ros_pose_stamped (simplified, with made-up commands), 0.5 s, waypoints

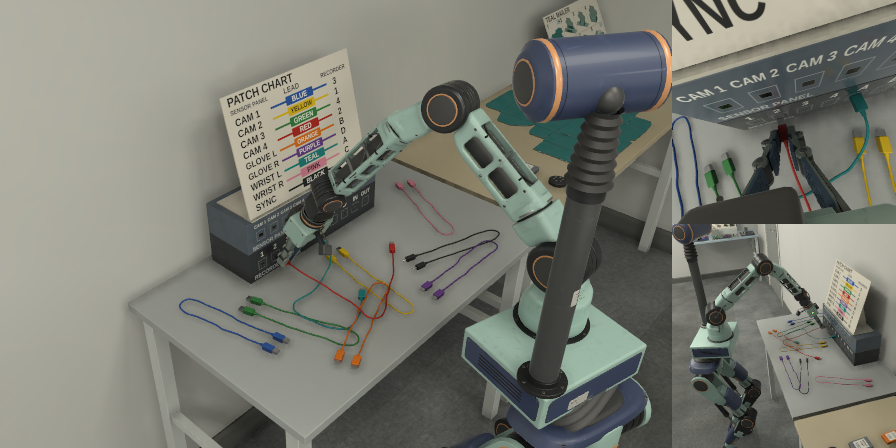R 624 279 61, 47 14 -87, 28 -96 -1, 14. Base. Camera -663 936 1149, 70 -44 -57, -53 -85 0
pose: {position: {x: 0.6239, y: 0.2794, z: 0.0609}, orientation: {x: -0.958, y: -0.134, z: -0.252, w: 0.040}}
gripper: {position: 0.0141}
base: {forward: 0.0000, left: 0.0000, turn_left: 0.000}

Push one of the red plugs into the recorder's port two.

pose: {position: {x: 0.6287, y: 0.2797, z: 0.0593}, orientation: {x: -0.958, y: -0.135, z: -0.250, w: 0.036}}
gripper: {position: 0.0000}
